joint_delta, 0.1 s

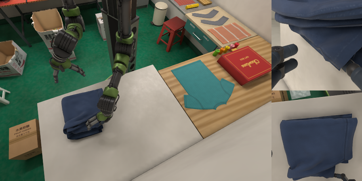R joints -53 8 109 -41 -104 -116, 392 76 254, 0 0 -100, -90 44 0, 126, tips 0 -75 146, 12 74 147, -12 74 147. L joints 26 -7 92 6 -80 -47, 487 324 75, 69 -26 -67, -63 24 -74, 57, tips 0 39 146, 12 -35 147, -12 -35 146. Torso joints 758. Base. Camera 504 617 865, -41 -28 -87, -63 77 5

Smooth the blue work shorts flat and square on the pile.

Rt500500500i500500500m500500500 L513505500501494488499t500498500i500500500m500500500 B500500500
